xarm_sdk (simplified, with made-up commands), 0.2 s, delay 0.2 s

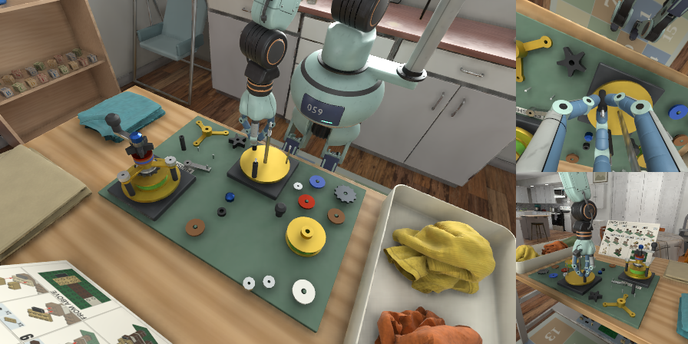R 342 -102 92, -2 -1 -100, 14 99 -1, 9, tips 0 -12 147, 12 6 147, -11 6 146. Base. Camera 821 136 553, -60 -27 -75, -49 87 8
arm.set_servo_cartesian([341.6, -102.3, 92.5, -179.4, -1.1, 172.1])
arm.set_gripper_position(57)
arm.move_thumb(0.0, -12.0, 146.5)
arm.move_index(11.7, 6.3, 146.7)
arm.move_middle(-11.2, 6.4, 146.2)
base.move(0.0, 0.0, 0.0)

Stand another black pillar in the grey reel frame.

arm.set_servo_cartesian([341.5, -102.2, 91.9, -179.4, -1.1, 172.1])
arm.set_gripper_position(156)
arm.move_thumb(0.0, -21.2, 146.6)
arm.move_index(17.4, 9.3, 146.8)
arm.move_middle(-18.7, 10.9, 146.1)
base.move(-0.2, -0.3, 0.0)
